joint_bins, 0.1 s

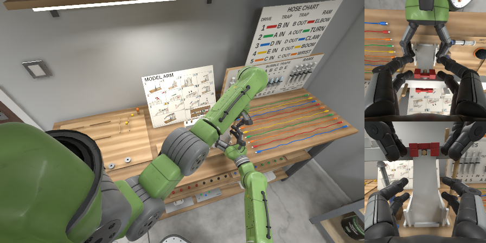R joints -17 -2 17 73 102 -33 4, 622 91 145, 71 71 0, 71 -71 0, 69, tips 18 -42 146, 18 42 146, -18 44 146, -18 -44 146. L joints -15 21 73 15 42 -134 18, 614 81 222, 10 10 -99, -71 70 0, 57, tips 18 37 146, 18 -36 147, -18 -36 147, -18 36 147. Torso joints 776. Base. Head 29 49. Camera 103 38 771, 58 32 -75, 48 -88 0

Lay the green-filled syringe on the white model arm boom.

132 118 131 136 126 124 132 141 128 128 128 128 128 128 128 128 128 128 128 128 128 130 136 122 133 120 133 92 128 123 128 128 133 128 128 133 128 128 123 128 128 128 128 128 128 128
